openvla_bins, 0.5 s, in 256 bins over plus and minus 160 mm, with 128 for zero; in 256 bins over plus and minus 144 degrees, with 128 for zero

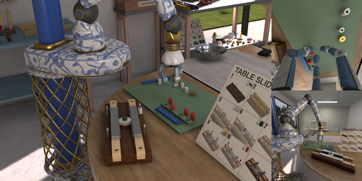R 156 -32 1399, 4 90 43, 97 7 -25, 23, tips 0 -19 147, 17 10 146, -17 9 147. Base. Camera 1426, -4 -90 -42

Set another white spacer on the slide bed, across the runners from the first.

176 121 180 128 132 130 42 128 128 128 128 128 128 128 128 128 128 128 128
